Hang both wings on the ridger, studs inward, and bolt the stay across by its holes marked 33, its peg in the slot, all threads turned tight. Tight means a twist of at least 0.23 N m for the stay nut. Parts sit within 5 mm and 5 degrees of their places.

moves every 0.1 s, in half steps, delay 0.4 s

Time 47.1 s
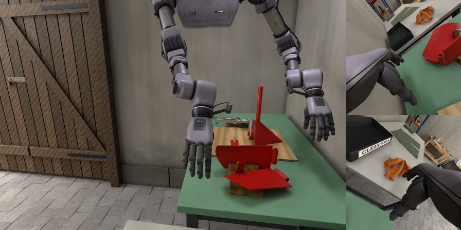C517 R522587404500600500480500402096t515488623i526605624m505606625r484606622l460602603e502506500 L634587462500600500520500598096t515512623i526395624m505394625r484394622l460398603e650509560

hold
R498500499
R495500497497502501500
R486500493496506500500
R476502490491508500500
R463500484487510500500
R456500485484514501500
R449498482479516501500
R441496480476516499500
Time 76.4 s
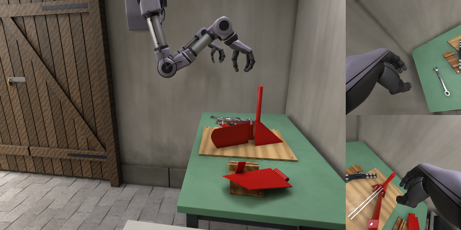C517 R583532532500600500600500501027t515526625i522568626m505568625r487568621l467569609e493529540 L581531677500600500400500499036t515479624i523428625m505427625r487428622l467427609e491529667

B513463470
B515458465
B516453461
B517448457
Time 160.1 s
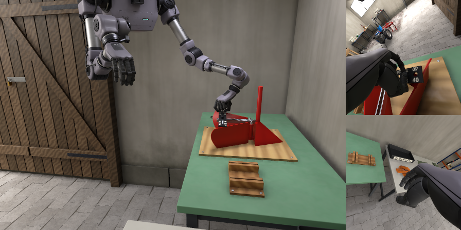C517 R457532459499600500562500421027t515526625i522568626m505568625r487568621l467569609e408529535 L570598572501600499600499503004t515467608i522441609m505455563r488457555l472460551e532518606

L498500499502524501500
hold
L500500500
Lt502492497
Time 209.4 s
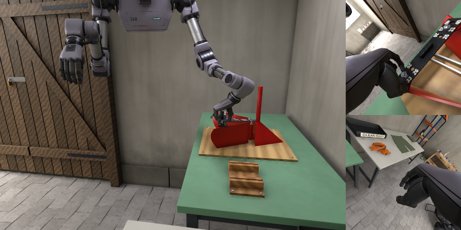C517 R408532475500600500515500401027t515526625i522568626m505568625r487568621l467569609e404529565 L560598527501600500595499468007t514469607i522438610m505455563r488457556l472460551e551524586

L501500503496386503500m500502507r500502507l500501505
L501500503497388501500i500501499m500500506r500501505l500501505
L501498503497388501500m500499504r500500503l500501504
L499498502496388500500m500499503r500500502
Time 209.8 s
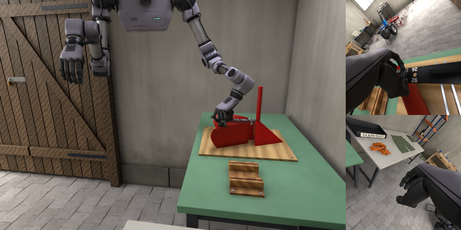C517 R408532475500600500515500401027t515526625i522568626m505568625r487568621l467569609e404529565 L562598527502600501588498548012t515473608i523435610m505456566r488458559l473461553e557522609

L498498504496392498500
L498498504498394499500l500500501
L499500502498398499500
L497500501499394497500
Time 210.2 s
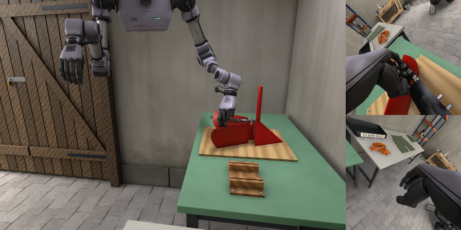C517 R408532475500600500515500401027t515526625i522568626m505568625r487568621l467569609e404529565 L562598528500600502533498594011t515472608i523435609m505457573r489460565l473462558e550523622

L496500500499388497500
L496500500499388497500
L497500501499388497500
L496498500501388498500
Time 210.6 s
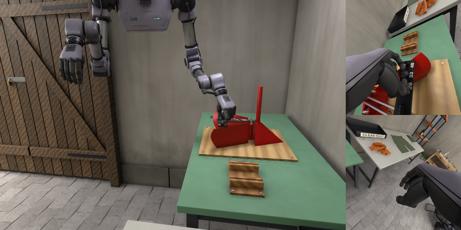C517 R408532475500600500515500401027t515526625i522568626m505568625r487568621l467569609e404529565 L562598529499600501448499586011t515472608i523435609m505456574r489460566l473463560e525528623

L494498499501388498500
L496498498501386498500
L496500498500386500500
L497498496502386501500
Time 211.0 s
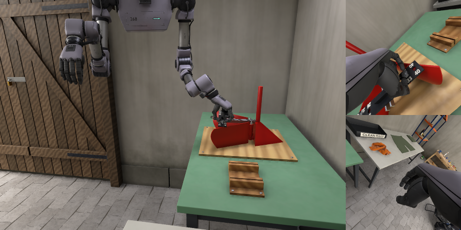C517 R408532475500600500515500401027t515526625i522568626m505568625r487568621l467569609e404529565 L562598529499600500404499529011t515472608i523435609m505456574r489460566l473462560e515530613

L497498496502388501500
L497498496502402501500
L498498499502420501500
L498498499502448501500
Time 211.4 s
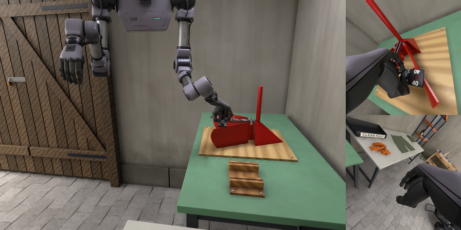C517 R408532475500600500515500401027t515526625i522568626m505568625r487568621l467569609e404529565 L560598529500600499421499439011t515472608i523435609m505456574r489460566l473462560e516530587

L498498499502476501500
L498500499
hold
hold
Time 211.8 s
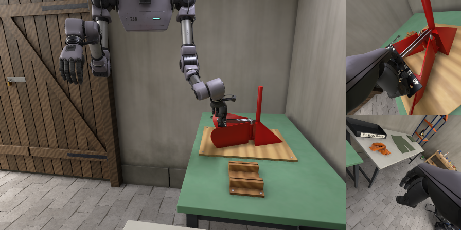C517 R408532475500600500515500401027t515526625i522568626m505568625r487568621l467569609e404529565 L560598529500600499470499405011t515472608i523435609m505456574r489460566l473462560e523527577

L500500500502502501500t500496500i499504500
L500500500500508500500
L500500500500520500500t500496500i499504500
L501500503500536500500t500497500i499504500
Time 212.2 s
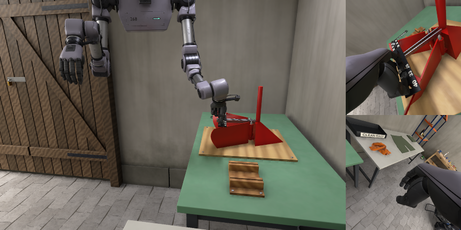C517 R408532475500600500515500401027t515526625i522568626m505568625r487568621l467569609e404529565 L560598529500600500480500402011t515472608i523435609m505456574r489460566l473462560e524527575

L501500503500558500500t500502500i499504500
L500500504500578500500t500501500i500501500
L501502503500592500500t501497498i500503498m500500499r500500499l500500499
L504502502498600499500t501491496i499506496m500500497r500500497l500500497
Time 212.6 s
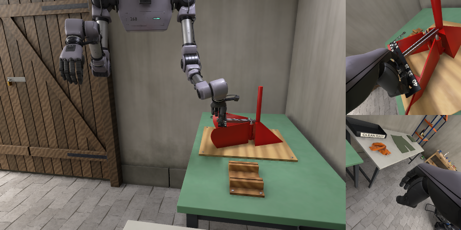C517 R408532475500600500515500401027t515526625i522568626m505568625r487568621l467569609e404529565 L560598529500600500470500405006t515469608i522440609m505456574r489460566l473462560e522527577

L504500500498602499500t501490496i499508495
L503500499498602499500m500500497r500500497l500500497
L503500499498600499500t502490496i499510495m500500497r500500497
L503500499498602499500m500500497l500500498
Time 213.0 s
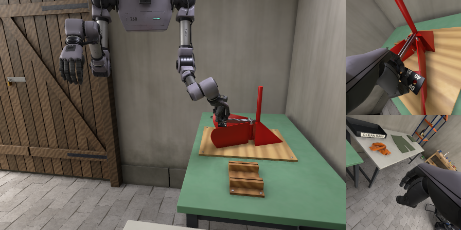C517 R408532475500600500515500401027t515526625i522568626m505568625r487568621l467569609e404529565 L560598529499600501427500432006t515470608i522441609m505456574r489460565l473462559e516530587

L503500499498604499500t503491497m500500497r500500497l500500498
L501500498497602501500m500500497l500499498
L501500498499602502500m500500497r500499497l500499498
L499500497499602502500
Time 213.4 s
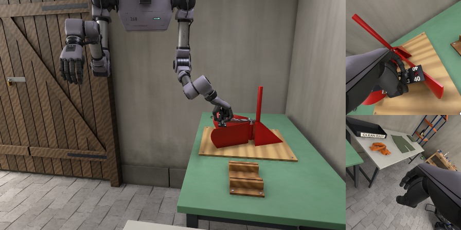C517 R408532475500600500515500401027t515526625i522568626m505568625r487568621l467569609e404529565 L562598529500600501401500510004t514468608i522441609m505456569r489460561l473462556e514531610

L499500497497602501500t503491496m500500497l500499498
L499500497499600502500m500499498r500499499
L499500497499604502500
L497500496499604502500
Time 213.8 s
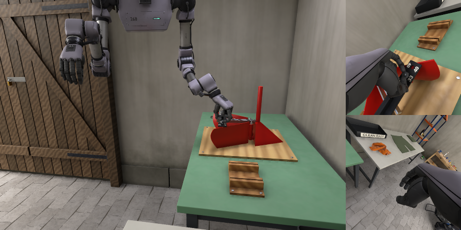C517 R409532475500600500515500401027t515526625i522568626m505568625r487568621l467569609e404529565 L562598529500600501436499577004t514468608i522441610m505456565r488459558l473462553e525528624

L497500496501602503500
L496500498501602503500
L496500498501604503500
L496500498501602503500
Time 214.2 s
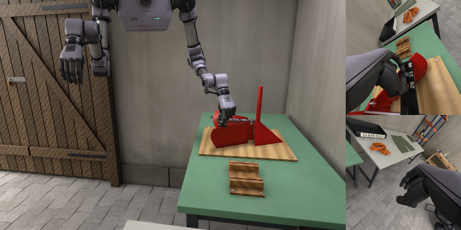C517 R408532475500600500515500401027t515526625i522568626m505568625r487568621l467569609e404529565 L562598528501600500508500600004t514468608i522441610m505455563r488458556l472461551e545524625

L497500501501604503500
L497500501501602503500
L497500501504602502500
L499500502504600500500
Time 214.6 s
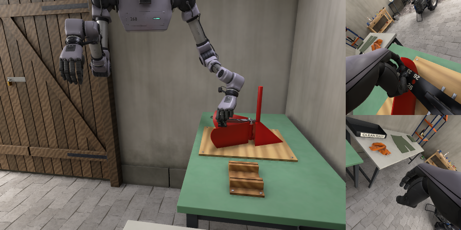C517 R408532475500600500515500401027t515526625i522568626m505568625r487568621l467569609e404529565 L561598527502600500575499567004t514468608i522441610m505455563r488458556l472461551e557522610

L498500504503602499500
L498500504502602501500
L500500504504592500500
L501498503503576499500
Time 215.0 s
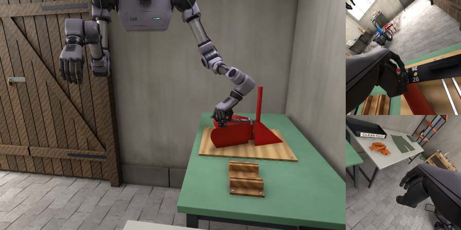C517 R408532475499600500514500401027t515526625i522568626m505568625r487568621l467569609e404529565 L560598527501600499600499496004t514467608i522441610m505455563r488458556l472461551e552523589

L501498503503548499500
L502498501503520499500
Lt505491497i499511494r500499499l500499499
L502498501500500500500
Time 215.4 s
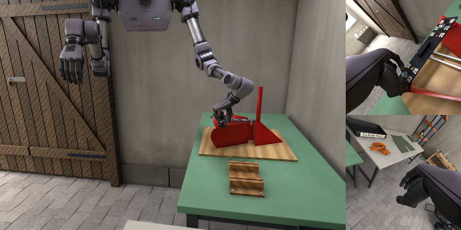C517 R408532475499600500515500401027t515526625i522568626m505568625r487568621l467569609e404529565 L560598527500600499574500432004t514467608i522441610m505455563r488458556l472461551e542524575

hold
Lt504492496i499509494
Lt502496498i500504497
L504502500500496500500t499500500i500499500
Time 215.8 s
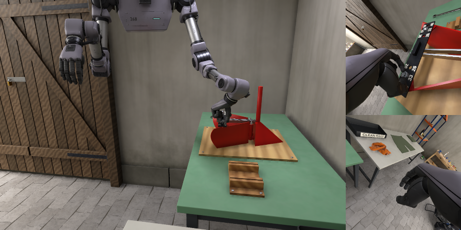C517 R408532475500600500515500401027t515526625i522568626m505568625r487568621l467569609e404529565 L560598528500600500562500422004t514467608i522441610m505455563r488458556l472460551e540523573

L504502500500484500500t500501500
L503502499500470500500i500499500
L503502499500444500500t500502500i500499500
L503502499500416500500t500503500i500498500
L504500500500398500500t500505500i500495500m500500502r500501502l500501502
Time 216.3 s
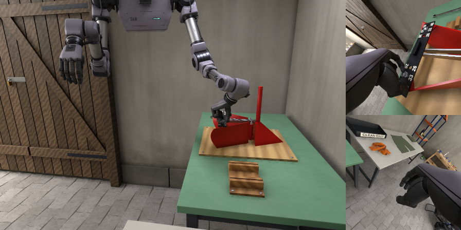C517 R408532475500600500515500401027t515526625i522568626m505568625r487568621l467569609e404529565 L560598528500600500563500422004t514468608i522441609m505455563r488457555l472460550e540523573

L504498497499394502500t501503500m500501505r500501505l500501504
L503498499497390501500t501501500m500500506r500501505l500501505
L503498499497386501500m500500506r500501505l500501505
L501500503496386503500m500500505r500501505l500501504
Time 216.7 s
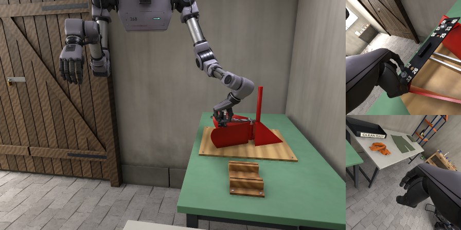C517 R408532475500600500515500401027t515526625i522568626m505568625r487568621l467569609e404529565 L561598527501600500593499463009t514471608i522438610m505455563r488457555l472460550e550524584

L502500501496388503500i500501500m500501504r500501505l500501503
L501498503497388501500r500501503l500501502
L501498503497388501500t501500500
L498498504497390501500m500500501
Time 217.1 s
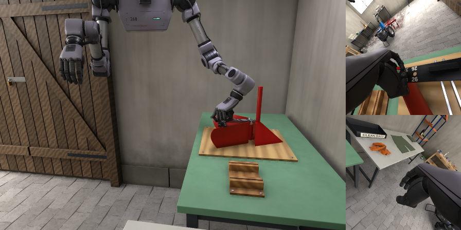C517 R408532475500600500515500401027t515526625i522568626m505568625r487568621l467569609e404529565 L561598527502600501594498533012t515473608i523434610m505456570r488459561l473461556e556523602

L498498504496396500500
L499500502496398498500
L496500503499398497500
L495498502499396497500
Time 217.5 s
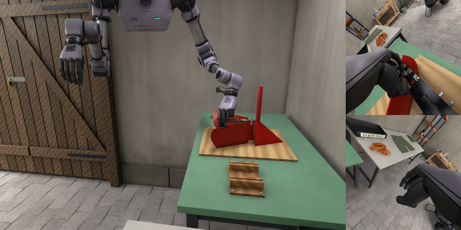C517 R408532475500600500515500401027t515526625i522568626m505568625r487568621l467569609e404529565 L562598528500600502529498596011t515473608i522435610m505457574r489460566l473463559e546524624

L497500501498390499500
L497500501498388499500
L496498500499386497500
L495498502501386498500
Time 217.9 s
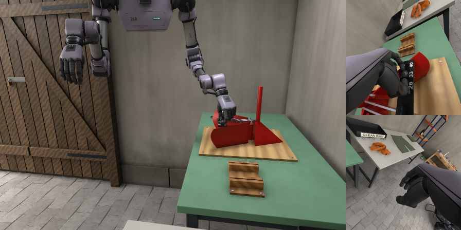C517 R408532475500600500515500401027t515526625i522568626m505568625r487568621l467569609e404529565 L562598529499600501464499593011t516473608i522435610m505457574r489460566l473463559e531527625

L496500500501388498500
L496500498501388498500
L495498497501386498500
L495498497502388501500
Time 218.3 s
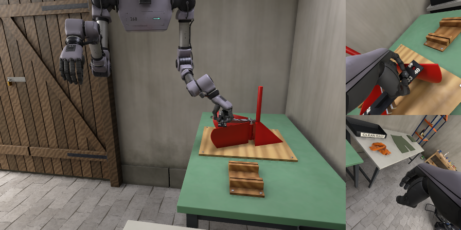C517 R408532475500600500515500401027t515526625i522568626m505568625r487568621l467569609e404529565 L562598529499600500407499537011t516473608i522435610m505457574r489460566l473463559e516530615

L496498498502386501500
L497498496502394501500
L497498496502412501500
L497498496502436501500
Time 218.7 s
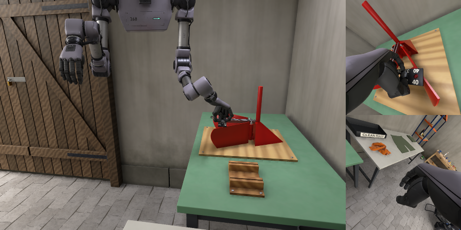C517 R408532475499600500515500401027t515526625i522568626m505568625r487568621l467569609e404529565 L561598529500600499410500456011t516473608i522435610m505457574r489460566l473463559e514531595

L498498499502466501500
hold
hold
hold
